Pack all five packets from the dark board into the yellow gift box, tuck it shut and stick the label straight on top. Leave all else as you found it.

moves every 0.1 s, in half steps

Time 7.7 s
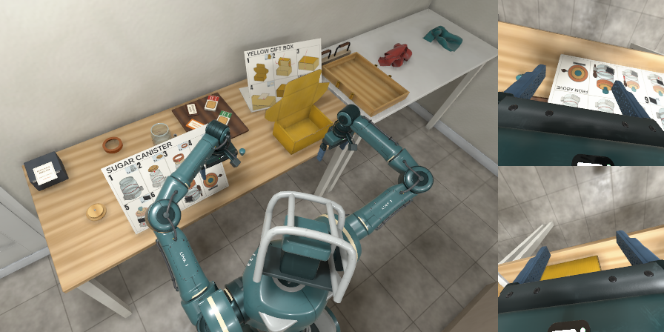C555 R601743436500600500415500447110e649701380 L489738405500600499414500448110e456696340

hold
R500496500 L500496500
R500488500e500488500 L500488500e500488500
R500478500e500478500 L500478500e500476500
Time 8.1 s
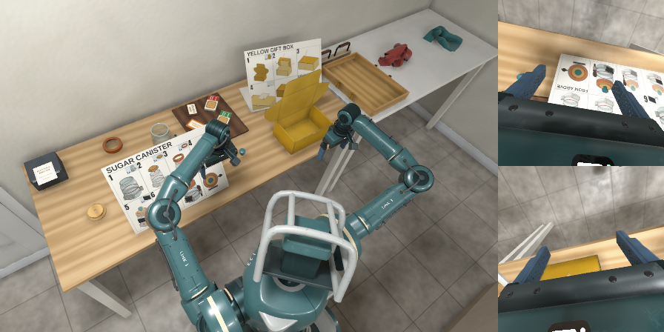C555 R601741436500600500415500447110e649700380 L489736405501600499414500448110e456695340

R500468500e500468500 L500468500e500466500
R500460500e500460500 L500460500e500462500
R500450500e497454499 L500450500e503456501
R500450500e497454499 L500452500e503456501
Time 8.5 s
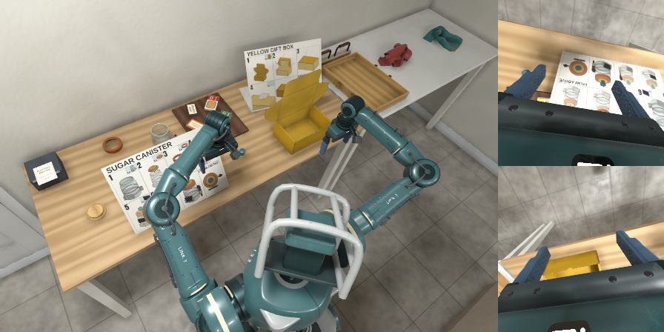C555 R601732436500600500415500447110e649692380 L489727405501600499414500448110e456686340

R500454500e499456498 L500456500e502458499
R500462500e500460500 L500462500e500462500
R500462500e500462500 L500460500e500462500
R500464500e501464502 L500462500e500462500
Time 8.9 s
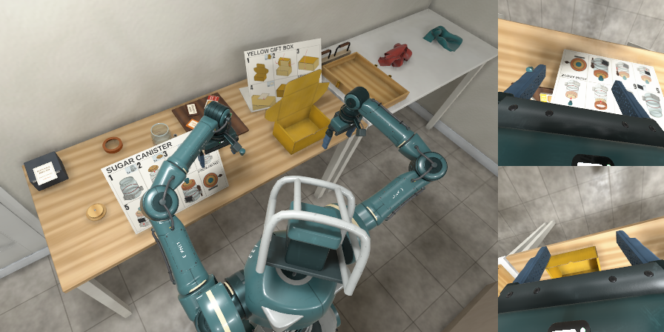C555 R601723436500600500415500447110e648683380 L489718405500600499414500448110e456677340

R500460500e500462500 L500460500e500460500
R500462500e500462500 L500462500e500462500
R500464500e500462500 L500464500e498462501
R500464500e500462500 L500464500e498462501
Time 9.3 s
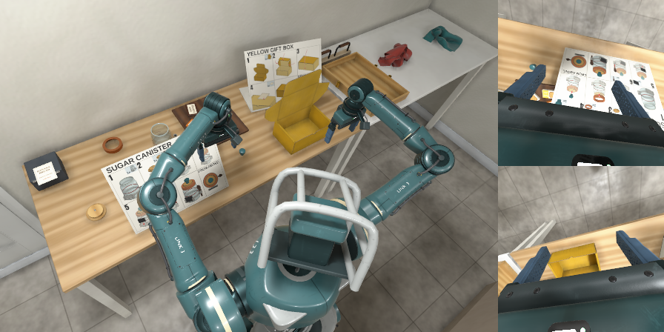C555 R601714436500600500415500447110e649674380 L489709405500600499414500448110e456669340

R500460500e500460500 L500460500e500460500
R500458500e500460500 L500458500e500458500
R500458500e500458500 L500458500e500458500
R500458500e500458500 L500458500e500458500
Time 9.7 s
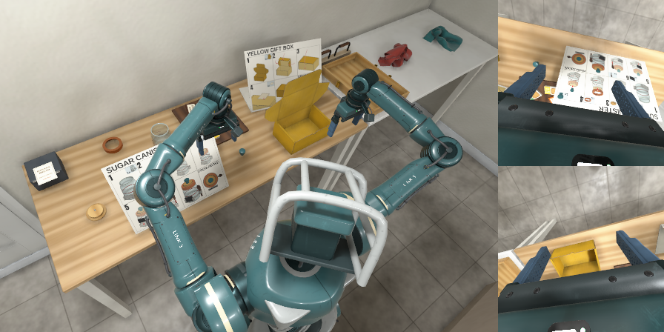C555 R601704436500600500415500447110e649665380 L489699405500600499414500448110e456660340

R500460500e500458500 L500460500e500458500
R500458500e500458500 L500460500e500458500
R500460500e500460500 L500460500e500460500
R500464500e501462502 L500464500e498462501
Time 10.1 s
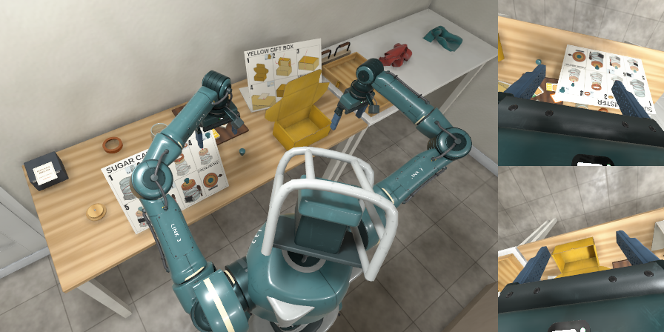C555 R601695436500600500415500447110e649656380 L489690405500600499414500448110e456651340

R500476500e504470502 L500474500e496466500
R500486500e503482501 L500486500e497480499
hold
R500500500
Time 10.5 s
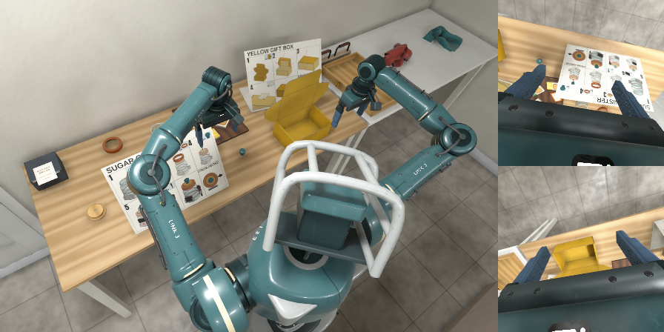C555 R601693436500600500415500447110e649652380 L489688405500600499414500448110e456646340

hold
hold
hold
B501500498
B505498491
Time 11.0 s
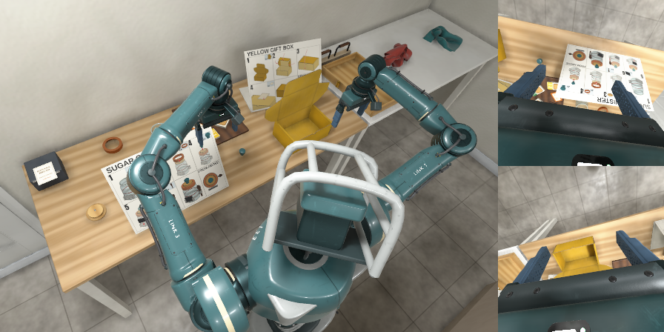C555 R601693436500600500415500448110e649652380 L489688406501600499414500449110e456646340

B511496479
B518494467
B524492457
B529489448
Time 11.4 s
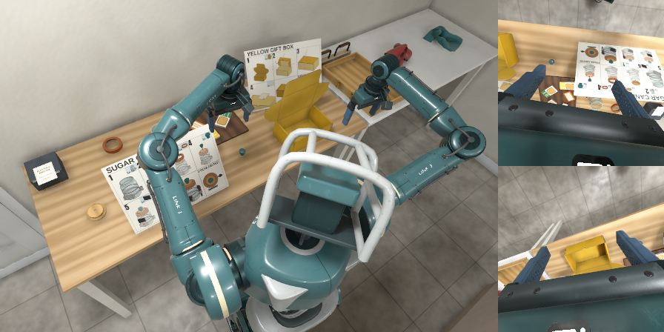C555 R614693438500600500410500457110e654652377 L499688420500600499409500458110e458646355

B533487440
B536486433
B538485428
B541484424
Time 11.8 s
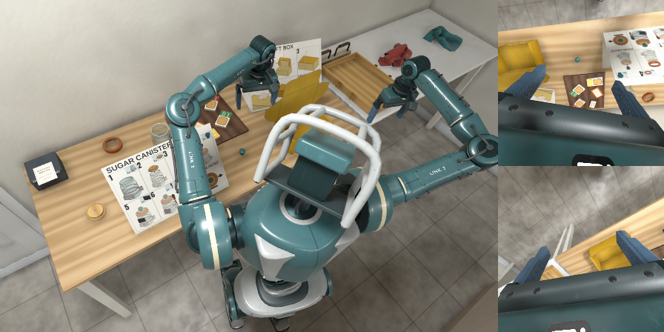C555 R635693438500600500403500474110e665652371 L519688442500600499403500475110e469646389

B542484423
B541484424
B539484426
B538485429
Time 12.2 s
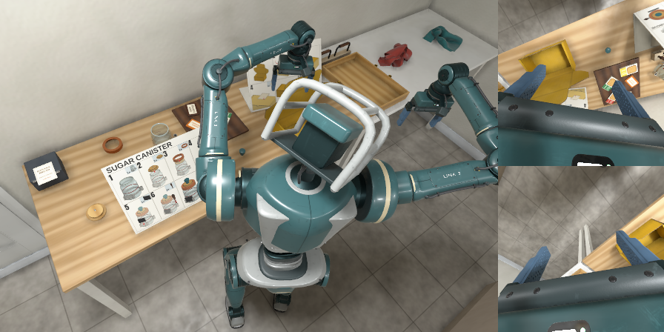C555 R662693433500600500400500498110e676652361 L550688464500600499400500499110e489646424

B535487435
B531488442
B527490450
B522492459
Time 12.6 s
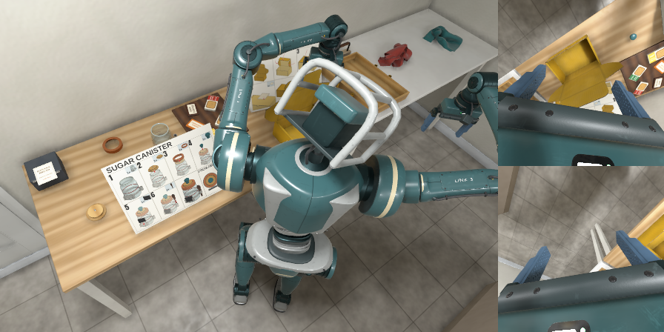C555 R684693424500600500401500517110e682652351 L580688476500600499402500518110e510646447

B516494470
B510496481
hold
hold
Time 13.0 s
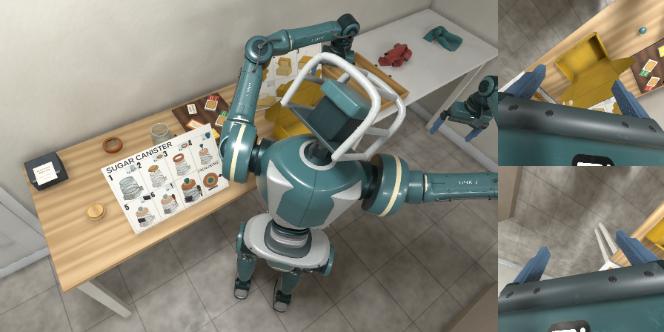C555 R689693422500600500402500522110e684652348 L588688478500600499403500523110e518646454

hold
hold
hold
L458528516500500500474
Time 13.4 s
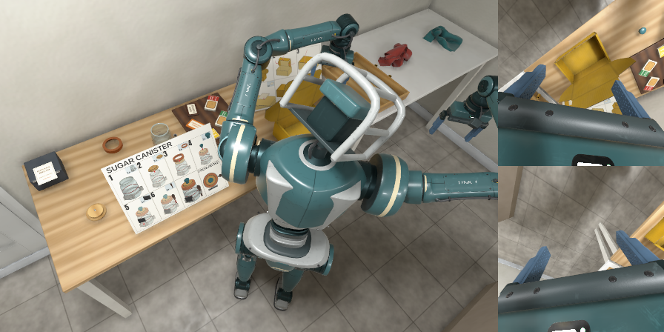C555 R689693421500600500402500522110e684652348 L586688478500600499403500523110e518646454

L414554531500502500500
L393566539
L396564537500502500500
L400564535501502502500e409528504
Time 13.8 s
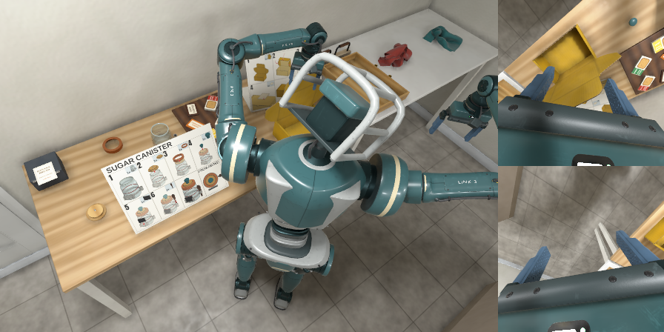C555 R688693422500600500402500522110e684652348 L564703486500600500403500524084e497652459

L400564532503502501500
L397566534504502500500
L397564534508504498500
L398564532513504494500
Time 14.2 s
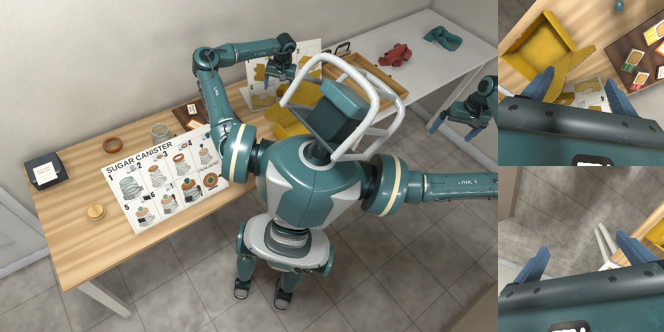C555 R688693422500600500402500522110e684652348 L542717494502600505404501527084e477660457

L403564529516504492500e408534467
L404568530517504494500
L408572533516504495500
L410578533512502497500
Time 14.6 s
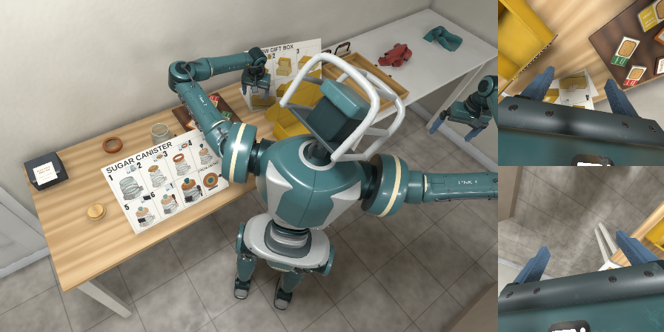C555 R688693422500600500402500522110e684652348 L521733501507598517404502529084e458669450

L414582536511502498500
L419584535509502499500
L420584537509502499500
L421588539507502500500e482530485
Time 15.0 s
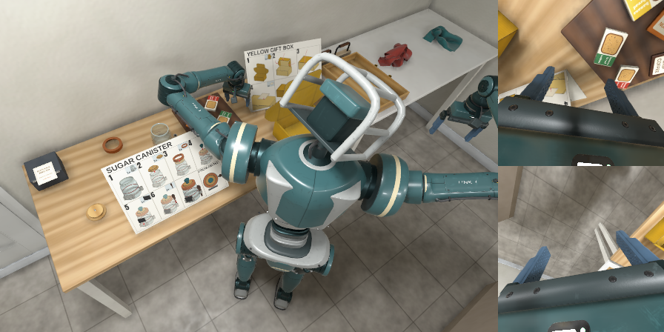C555 R688693422500600500402500522110e684652348 L503752509508597523405501531084e449678444

L424586537506500499500e491524494
L433572532504500500500e492528495
L449554524504500500500e496524498
L473530514
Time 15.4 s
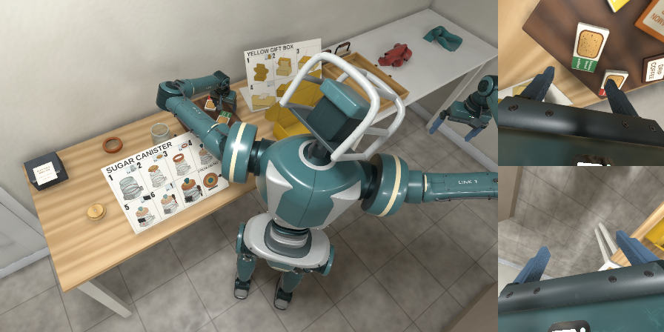C555 R688693422500600500402500522110e684652348 L490766515509596526405500531084e448684443

hold
L501498502501500502500
hold
hold
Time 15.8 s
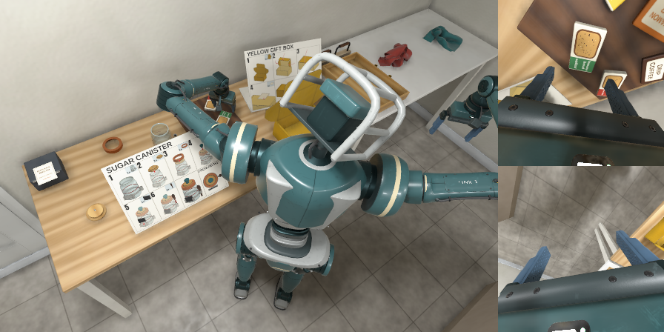C555 R688693422500600500402500522110e684652348 L490766516508596526405500531084e448684443

L498528497
L497554495500498500500
L495568496500496500500
L498564497
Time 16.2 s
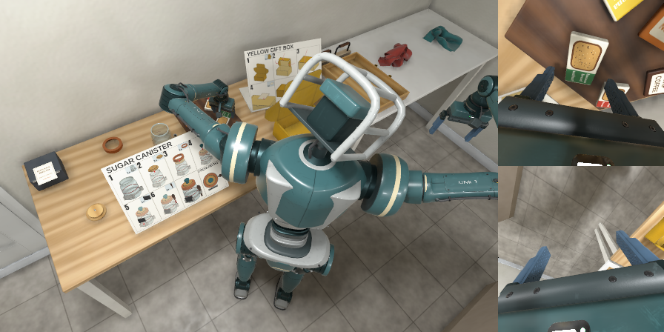C555 R688693422500600500402500522110e684652348 L489778515508596526404500530084e450688445

L498556497
L499544498
L500528500
L500512500
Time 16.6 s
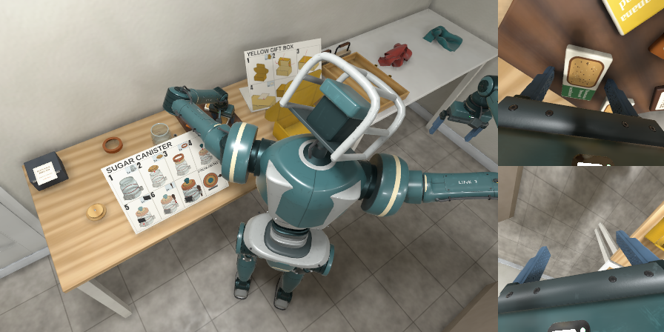C555 R688693422500600500402500522110e684652348 L489786515508596526404500529084e452692446

L500504500
hold
L500502500500500500464
hold
hold
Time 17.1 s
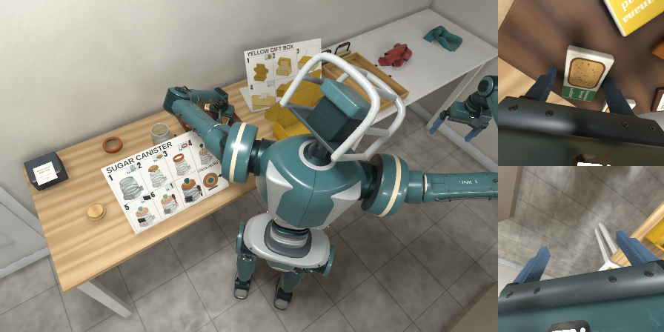C555 R688693421500600500402500522110e684652348 L489786514508596526405500530072e452692447

hold
hold
hold
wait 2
L498492501
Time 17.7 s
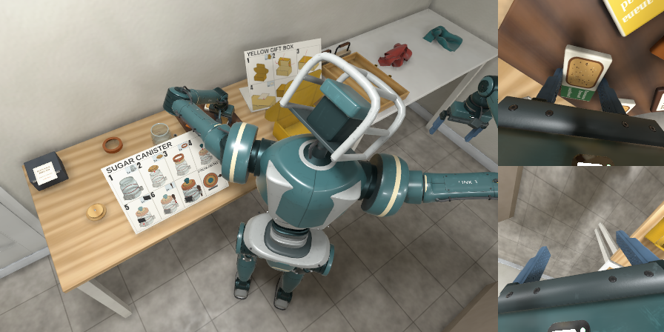C555 R688693421500600500402500522110e684652348 L489786515508596526404500530057e452692446

L498478501
L501456502
L506442494500498500500
L528436465501486497500
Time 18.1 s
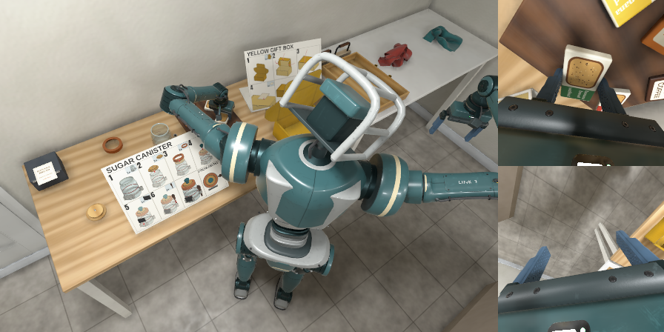C555 R688693422500600500402500522110e684652348 L489778514507596527404499529057e450689444

L549438430501474495500e469466472
L563446411503468493500
L572458403500466493500
L579470403496464493500
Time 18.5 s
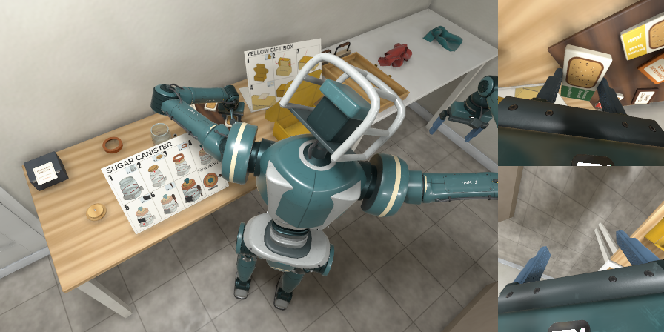C555 R688693421500600500402500522110e684652348 L502766496505595530400503507057e444684439

L586476403491466494500
L593484406488468496500
L600490414485468498500e562496560
L609496436484470500500e589498577
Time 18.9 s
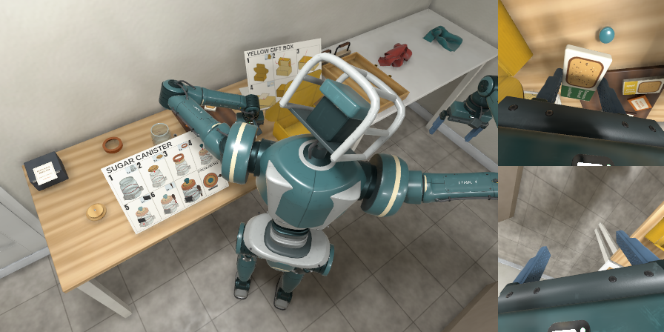C555 R688693421500600500402500522110e684652348 L521762476501597523402505481057e452683447

L619496461487472501500e615500578
L624500493492474502500e629506574
L622500524499476503500e633508557
L619500545502480503500
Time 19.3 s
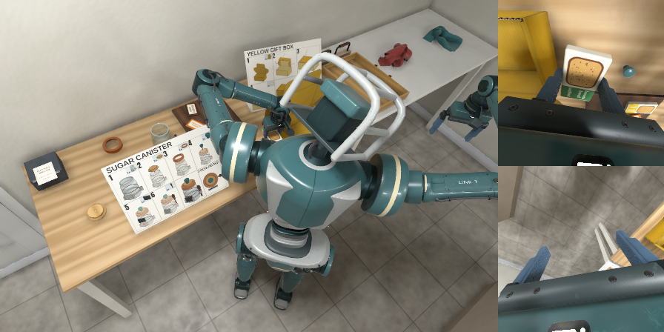C555 R688693422500600499402500522110e684652348 L548762474494598517408501462057e480684462

L612500561505484504500
L611502571508486505500
L607510573509488504500
L599522571509488504500
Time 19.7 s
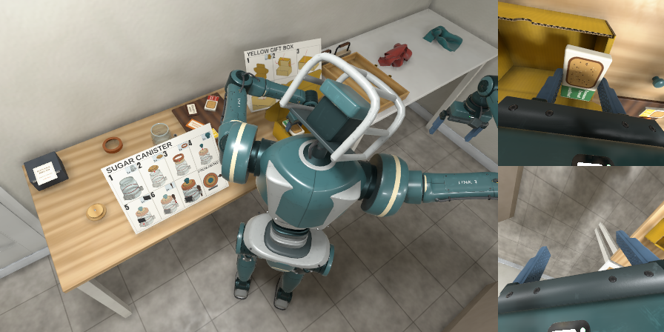C555 R688693422500600499402500522110e684652348 L572763488488597520413499451057e508688466

L589536565509490504500
L561568547508494502500
L529598525
L506594510
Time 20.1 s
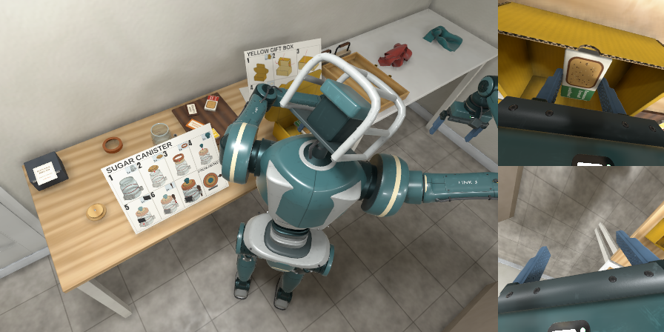C555 R689693422500600500402500522110e684652348 L586777497485596522416499446057e529698460

L499570505502500499500
L498546504
L497532502500500500516
L498518501
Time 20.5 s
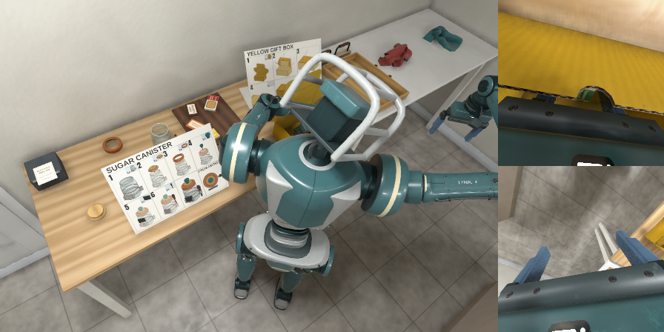C555 R688693422500600500402500522110e684652348 L586788498485596523416500446059e532705457

L498506501
hold
hold
hold
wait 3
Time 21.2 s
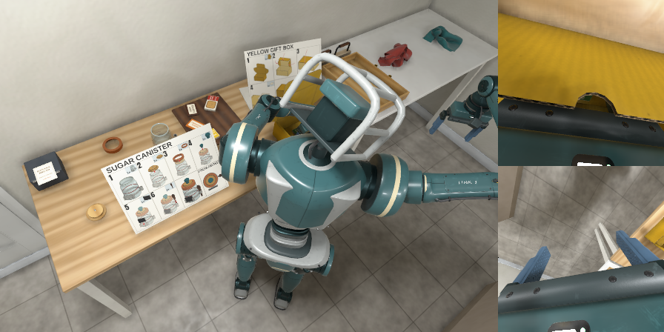C555 R688693422500600500402500522110e684652348 L586789498485596523416500446073e532706457

L498500501
hold
hold
hold
L500446500
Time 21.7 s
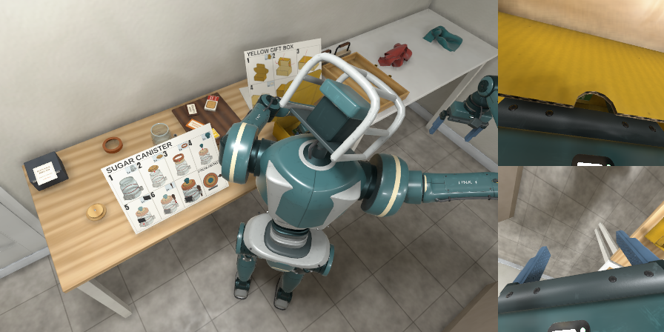C555 R688693422500600500402500522110e684652348 L586789498485596523416500446073e532706457

L495394496500500500509
L468388486
L436408471501500497500
L409432462
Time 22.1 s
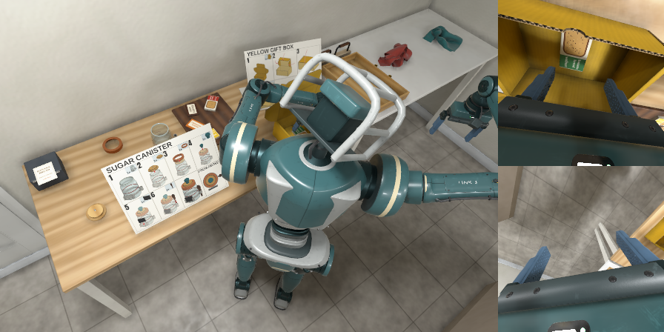C555 R689693422500600500402500522110e684652348 L579767495486596524416501446082e518691464

L392448453499500498500
L387460449498500497500
L385466448
L383470449496498498500
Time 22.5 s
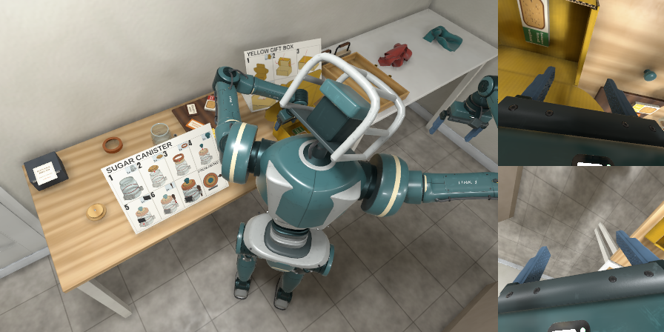C555 R688693422500600500402500522110e684652348 L558758486489596524416503446082e490683465

L382472452496496498500
L376476458495494496500
L374482466492492495500e376486435
L377494490487484494500
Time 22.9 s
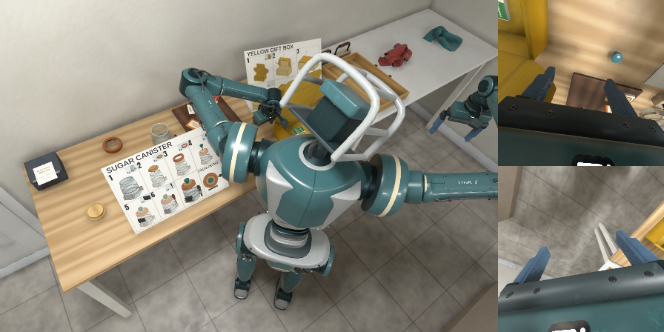C555 R688693422500600500402500522110e684652348 L529752476491597521418505443082e462679454

L381506516482476490500
L384522540480472491500
L387530552484472493500
L390530555488474496500
